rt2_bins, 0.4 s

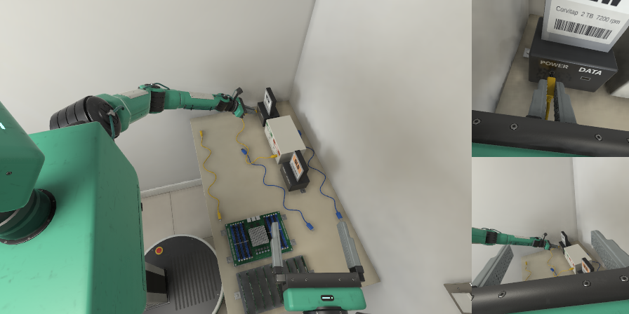R 472 -109 595, 25 96 -7, 97 -25 0, 110. L 646 660 44, 85 -2 -53, -1 -100 1, 11. Base. Camera 317 -176 1019, 14 50 -85, 96 -26 0

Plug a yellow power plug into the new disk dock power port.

0 128 128 128 128 128 128 0 138 127 129 128 128 126 255 128 128 128
